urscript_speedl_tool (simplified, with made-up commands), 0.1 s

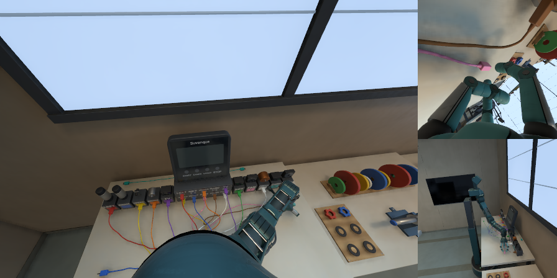R 449 812 272, 65 76 -1, 76 -65 -2, 37, tips 0 30 106, 22 13 152, -22 13 152. Base. Head -8 45. Camera 849, 0 71 70, 100 0 0

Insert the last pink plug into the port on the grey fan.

speedl(in_tool([0.000, -0.045, 0.060, 0.00, -0.03, 0.12]), a=5)
rq_move(191)
set_thumb([0.000, 0.000, 0.000])
set_index([0.000, 0.000, 0.000])
set_middle([0.000, 0.000, 0.000])
set_base([0.000, 0.000, 0.00])
set_head([0.00, 0.00])
